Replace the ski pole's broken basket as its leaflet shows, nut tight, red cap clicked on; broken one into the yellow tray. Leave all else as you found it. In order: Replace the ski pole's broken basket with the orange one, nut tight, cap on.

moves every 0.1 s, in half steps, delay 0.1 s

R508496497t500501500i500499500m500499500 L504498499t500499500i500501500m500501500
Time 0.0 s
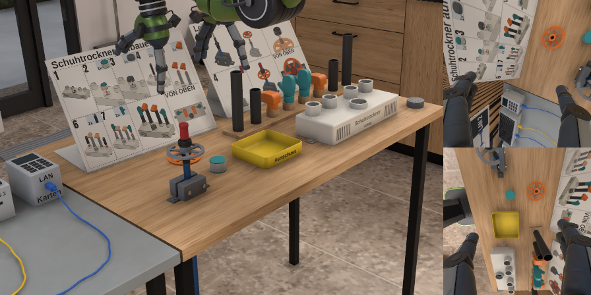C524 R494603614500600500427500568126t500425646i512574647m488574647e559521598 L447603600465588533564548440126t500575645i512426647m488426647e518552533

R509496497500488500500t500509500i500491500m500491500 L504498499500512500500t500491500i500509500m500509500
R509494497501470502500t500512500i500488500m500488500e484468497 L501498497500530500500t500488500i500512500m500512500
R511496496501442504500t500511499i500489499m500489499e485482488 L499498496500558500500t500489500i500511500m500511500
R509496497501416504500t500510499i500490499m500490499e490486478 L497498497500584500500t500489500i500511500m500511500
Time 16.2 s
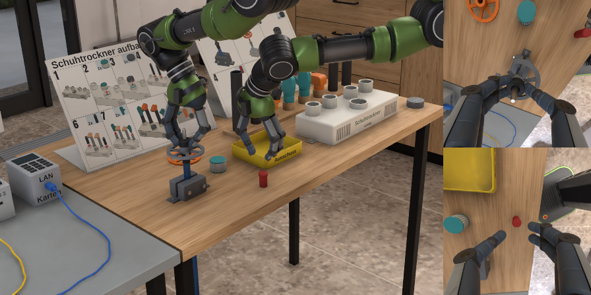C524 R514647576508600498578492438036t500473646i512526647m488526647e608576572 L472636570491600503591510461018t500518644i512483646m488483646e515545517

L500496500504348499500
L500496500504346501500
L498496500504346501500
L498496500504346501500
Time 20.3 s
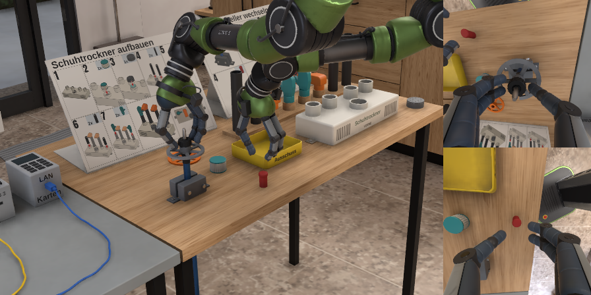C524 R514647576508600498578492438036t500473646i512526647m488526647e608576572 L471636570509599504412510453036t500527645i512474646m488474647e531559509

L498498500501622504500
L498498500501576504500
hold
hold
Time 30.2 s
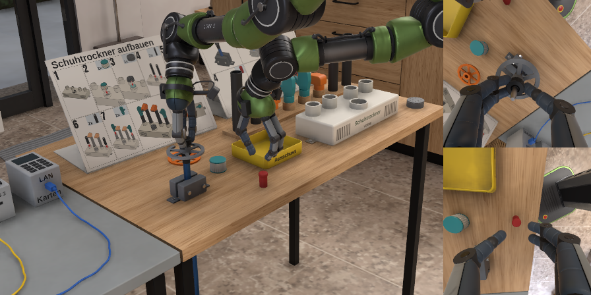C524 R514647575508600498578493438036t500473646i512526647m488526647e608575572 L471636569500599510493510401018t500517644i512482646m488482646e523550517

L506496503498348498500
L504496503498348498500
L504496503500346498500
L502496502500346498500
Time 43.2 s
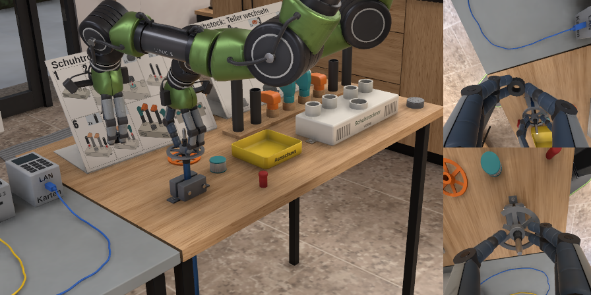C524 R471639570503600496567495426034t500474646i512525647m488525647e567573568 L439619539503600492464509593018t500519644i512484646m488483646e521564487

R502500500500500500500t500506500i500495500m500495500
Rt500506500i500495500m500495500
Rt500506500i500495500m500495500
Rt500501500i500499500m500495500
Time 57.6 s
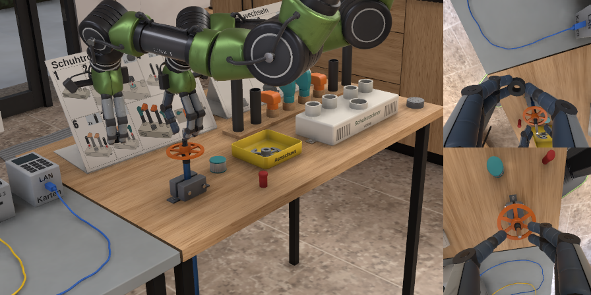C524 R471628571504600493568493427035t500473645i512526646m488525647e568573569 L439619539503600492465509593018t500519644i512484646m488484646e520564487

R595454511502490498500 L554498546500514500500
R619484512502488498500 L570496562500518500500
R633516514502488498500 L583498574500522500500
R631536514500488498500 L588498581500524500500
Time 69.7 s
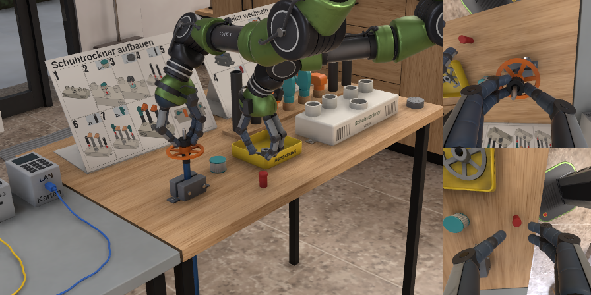C524 R514647576505600495579493439035t500473645i512526646m488525647e611575572 L471636570509600503408510462018t500517644i512482646m488483646e532560508

L504496501501602504500
L502496498501556504500
hold
hold
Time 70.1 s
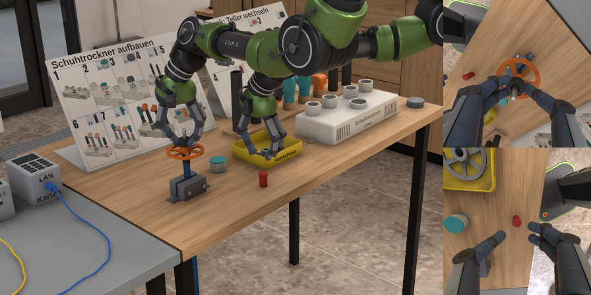C524 R514647576505600495579493439035t500473645i512526646m488525647e611575572 L471636570508600498402509516018t500517644i512482646m488483646e536565501

hold
hold
L503496496502498500500t500481492i500517494m500514495
Lt500501500i500501500m500501500
L503496496500496500500t500501500i500499500m500499500
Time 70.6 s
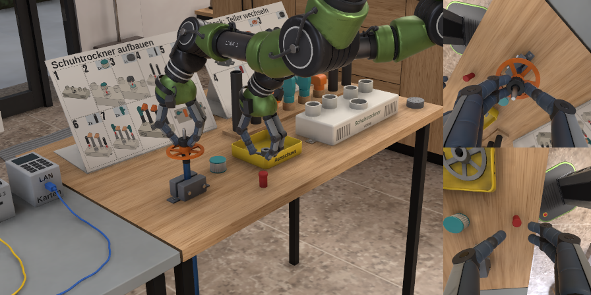C524 R514647576505600495579493439035t500473645i512526646m488525647e611575572 L471636570508600498402509517019t500518644i512482647m488483646e536566500

Lt500502500i500497500m500497500
L500498498500496500500t500502500i500496500m500497500
L502498498500488500500t500505500i500493500m500494500
L503498496500448500500t500506500m500494500
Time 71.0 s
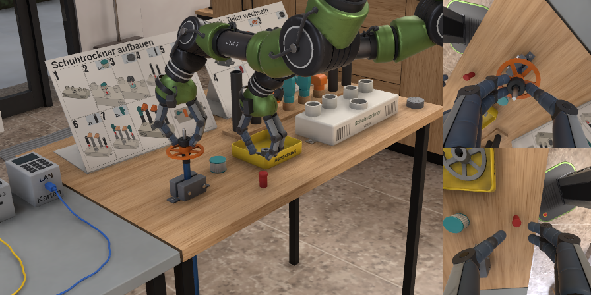C524 R514647576505600495579493439035t500473645i512526646m488525647e611575572 L471636570509600498401509515026t500522645i512478647m488479646e536565500

L503498496500402500500t500504500
L503498496502368500500
L503498496500354502500
L501498496500352502500
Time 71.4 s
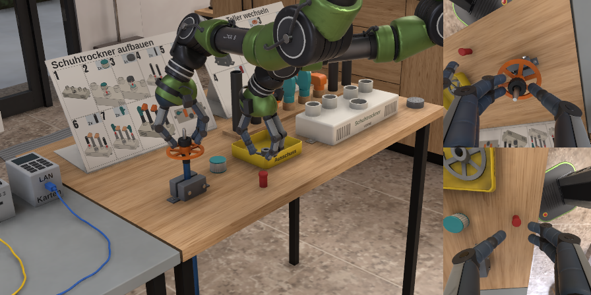C524 R514647576505600495579493439035t500473645i512526646m488525647e611575572 L471636570509600504409510460036t500527645i512474647m488474646e534563505

L501498496498350500500
L503498494498350500500
L503496494498350500500
L505496495498350500500
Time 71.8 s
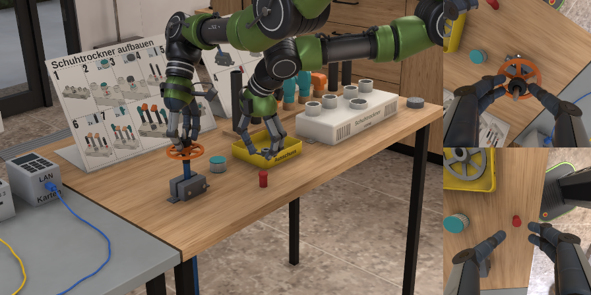C524 R514647576505600495579493439035t500473645i512526646m488525647e611575572 L471636570502600509474510404036t500527645i512474647m488474646e526553515

L505496497500350498500
L507496495500350498500
L506496497500350498500
L505498497500350498500
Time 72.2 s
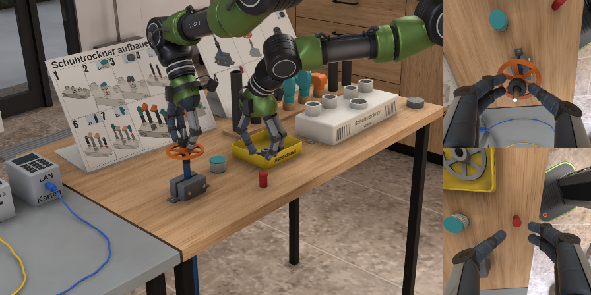C524 R514647576505600495579493439035t500473645i512526646m488525647e611575572 L472636570493600507558510419036t500527645i512473647m488474646e517544520

L504498499502350498500
L504498499504350499500
L504498501504350499500
L502498500504350499500
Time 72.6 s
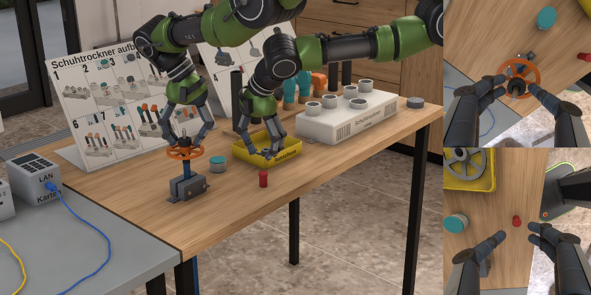C524 R514647576505600495579493439035t500473645i512526646m488525647e611575572 L472636570490599499599510494036t500527645i512473647m488474646e516548514

L502498502504348499500
L502498502504348501500
L500498502504348501500
L500498500504350501500
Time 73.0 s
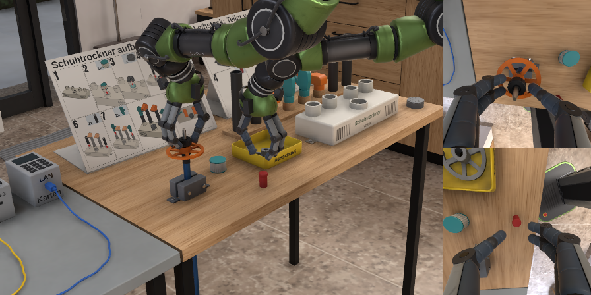C524 R514647576505600495579493439035t500473645i512526646m488525647e611575572 L471636570494599492567510574036t500527645i512473647m488474646e523558504

L500498502504358503500
L500498502504400503500
L500496502504446503500
hold
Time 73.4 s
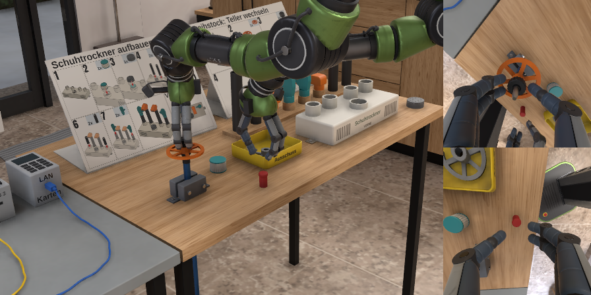C524 R515647576505600495579493439035t500473645i512526646m488525647e611575572 L471636570501600491499509600036t500527645i512473647m488474646e531565497

hold
hold
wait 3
L503500496
hold
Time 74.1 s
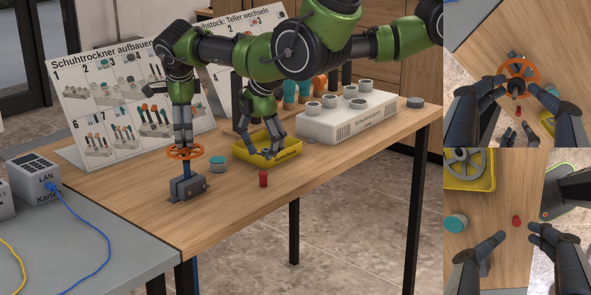C524 R514647576505600495579493439035t500473645i512526646m488525647e611575572 L471635570501600491495509599036t500527645i512473647m488474646e532566497

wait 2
Lt500497501i500505500m500504501
L502498500500498500500t500496501i500506500
L502498500500500500500t500496500m500505500
Lt500495500i500506500m500506500
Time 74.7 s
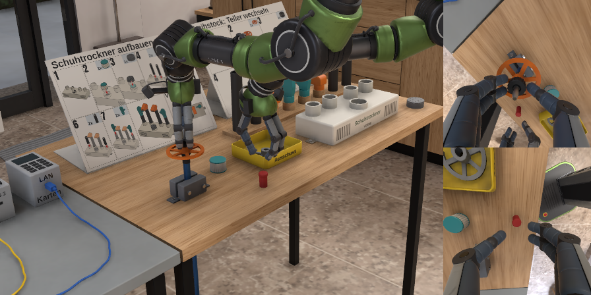C524 R514647576505600495579493439035t500473645i512526646m488525647e611575572 L471636570501600491495509599029t500524646i512478647m488477647e532566496

Lt500494500i500506500m500506500
Li500506500m500506500
Lt500499499i500502499m500502499
Lt500485494i500513495m500512495
Lt500471485i500523489m500522490
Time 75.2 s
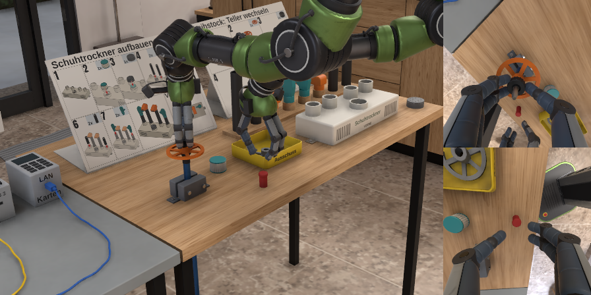C524 R514647576505600495579493439035t500473645i512526646m488525647e611575572 L471636570501600491495509599022t500521646i512481647m488482647e532566497

L500498500500508500500t500462477i500531484m500530485
L502498498500550500500t500464478i500530485
L505498497500598500500t500465479
L505498497500634500500
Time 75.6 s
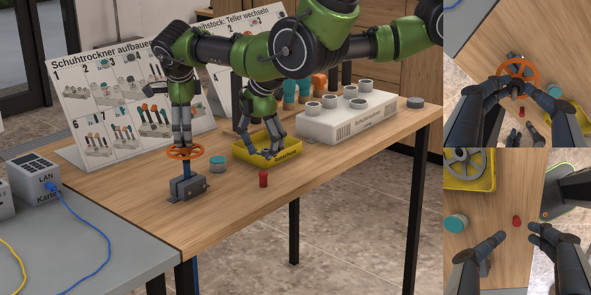C524 R514647576505600495579493439035t500473645i512526646m488525647e611575572 L471636571499600491510509599018t500518644i512483646m488483646e531565497

L505498495500648500500
L503498494500650498500
L503498494500652498500
L501498494500652498500
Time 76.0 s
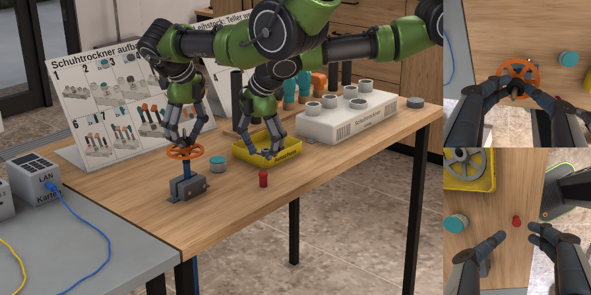C524 R515647576505600495579493439035t500473645i512526646m488525647e611575572 L472636570491599495581510557018t500518644i512483646m488483646e524559503

L501498494498652498500
L499496494498652498500
L499496494496652497500
L499496496498652500500
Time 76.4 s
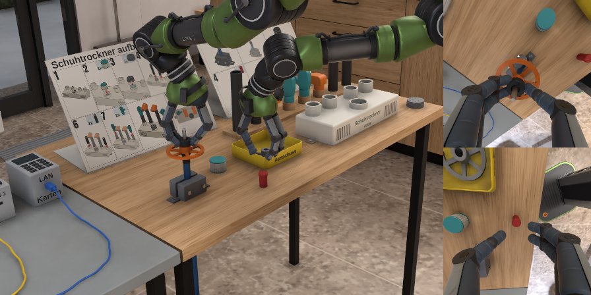C524 R515647576505600495579493439035t500473645i512526646m488525647e611575572 L472636570491600503596510472018t500518644i512483646m488483646e516548513

L499496496498652500500
L499496496498652500500
L496496497498652502500
L496498499498652502500
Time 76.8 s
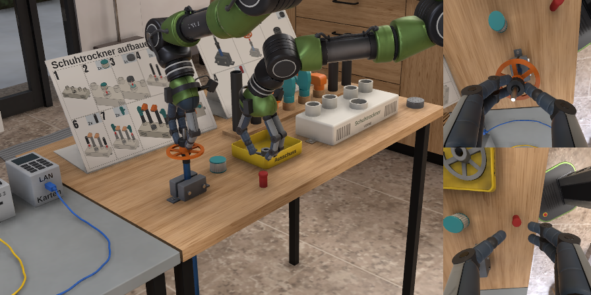C524 R514647576505600495579493439035t500473645i512526646m488525647e610575572 L472636569497600509538510408018t500518644i512483646m488483646e517544519

L498496500497652504500
L498496500497652504500
L498496502499652504500
L500496502500652502500
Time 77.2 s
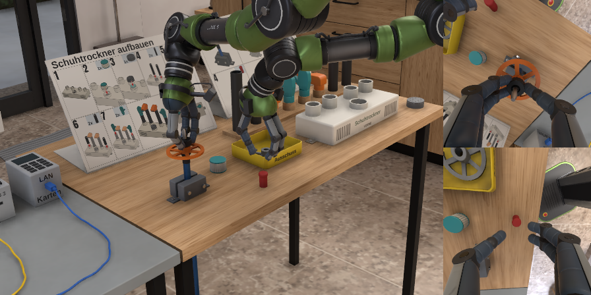C524 R514647576505600495579493439035t500473645i512526646m488525647e611575572 L471636570505600508452510413018t500518644i512483646m488483646e525553515

L500496502500654502500
L502496502499654504500
L502496502501644504500
L502496500501602504500
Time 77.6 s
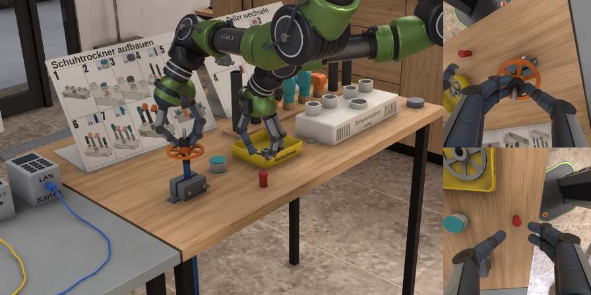C524 R514647576505600495579493439035t500473645i512526646m488525647e611575572 L471636570510599501402510483018t500518644i512483646m488483646e533562505

L502496500501554504500
Lt500466480m500530485
hold
hold
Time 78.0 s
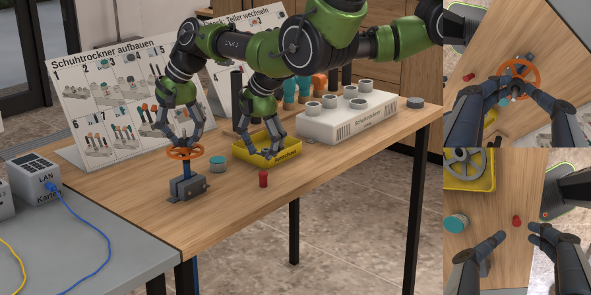C524 R514647576505600495579493439035t500473645i512526646m488525647e611575572 L471636570509600498402509517018t500518644i512483646m488483646e536565501

hold
R501514496502500500500 Lt500482492i500516494m500516494
R501530496502500498500 L502496498502498500500t500501500i500501500m500501500
R501550496 Lt500501500i500499500m500499500
R500558498 L500498498500496500500t500502500i500497500m500497500
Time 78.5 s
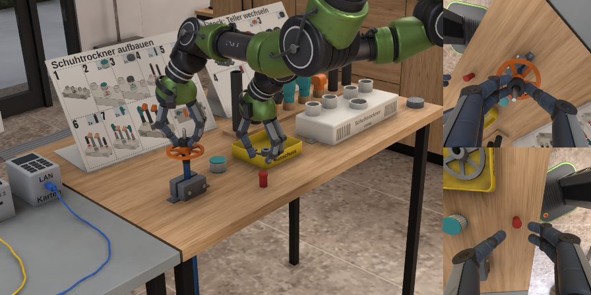C524 R514651576506600496579493438035t500473645i512526646m488525647e610575572 L471636570509600498402509517021t500520645i512482647m488482647e536566500

R500556498 L500498498500496500500t500502500i500496500m500496500
R500546498 L500498498500488500500t500505500i500493500m500493500
R502538498 L503498496500450500500t500505501i500493500m500494500
R502530498 L503498496500404500500i500496500
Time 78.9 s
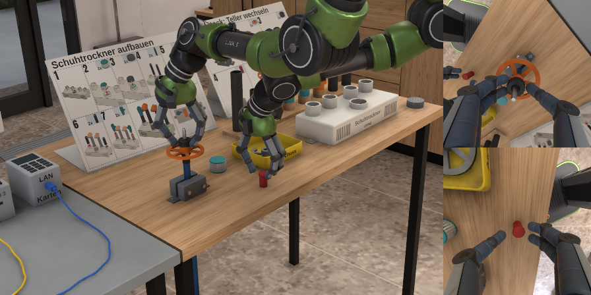C524 R514660576506600496578493438035t500473645i512526646m488525647e607576572 L471636570509600499401509511030t500524645i512477647m488477647e536565501

R502520498 L503498496500370500500
L503498496500356502500
L501498496500354502500
L503498494498352502500
